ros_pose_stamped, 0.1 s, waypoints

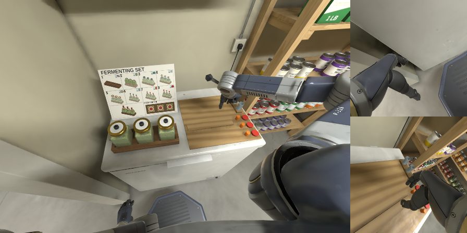R 505 -405 984, -1 1 -100, 50 -86 -1, 47, tips 15 16 125, 24 77 125, 6 78 125, -10 40 66, -21 39 60. L 171 236 521, 0 0 -100, -100 1 0, 96, tips 15 12 123, 21 -106 124, 4 -106 125, -13 -107 122, -28 -104 102. Base. Head -14 52. Camera 105 -20 1483, 60 -15 -79, -25 -97 0
right_pose: {position: {x: 0.5054, y: -0.4054, z: 0.9842}, orientation: {x: -0.966, y: -0.260, z: 0.004, w: 0.004}}
right_gripper: {position: 0.0470}
right_thumb: {thumb_x: 0.0152, thumb_y: 0.0156, thumb_z: 0.1247}
right_index: {index_x: 0.0238, index_y: 0.0774, index_z: 0.1254}
right_middle: {middle_x: 0.0063, middle_y: 0.0778, middle_z: 0.1255}
right_ring: {ring_x: -0.0096, ring_y: 0.0397, ring_z: 0.0662}
right_little: {little_x: -0.0209, little_y: 0.0393, little_z: 0.0599}
left_pose: {position: {x: 0.1711, y: 0.2358, z: 0.5210}, orientation: {x: -0.705, y: 0.710, z: 0.000, w: 0.002}}
left_gripper: {position: 0.0960}
left_thumb: {thumb_x: 0.0151, thumb_y: 0.0120, thumb_z: 0.1231}
left_index: {index_x: 0.0211, index_y: -0.1057, index_z: 0.1242}
left_middle: {middle_x: 0.0040, middle_y: -0.1062, middle_z: 0.1253}
left_ring: {ring_x: -0.0125, ring_y: -0.1069, ring_z: 0.1215}
left_little: {little_x: -0.0281, little_y: -0.1044, little_z: 0.1022}
base: {forward: 0.0000, left: 0.0000, turn_left: 0.000}
head: {pan: -0.250, tilt: 0.901}

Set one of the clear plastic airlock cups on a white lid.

right_pose: {position: {x: 0.5171, y: -0.4809, z: 0.9685}, orientation: {x: -0.943, y: -0.333, z: 0.004, w: 0.004}}
right_gripper: {position: 0.0458}
right_thumb: {thumb_x: 0.0152, thumb_y: 0.0158, thumb_z: 0.1247}
right_index: {index_x: 0.0238, index_y: 0.0775, index_z: 0.1259}
right_middle: {middle_x: 0.0063, middle_y: 0.0777, middle_z: 0.1255}
right_ring: {ring_x: -0.0096, ring_y: 0.0397, ring_z: 0.0661}
right_little: {little_x: -0.0206, little_y: 0.0393, little_z: 0.0601}
left_pose: {position: {x: 0.1713, y: 0.2362, z: 0.5208}, orientation: {x: -0.707, y: 0.707, z: 0.000, w: -0.001}}
base: {forward: -0.0004, left: 0.0000, turn_left: 0.001}
head: {pan: -0.233, tilt: 0.887}
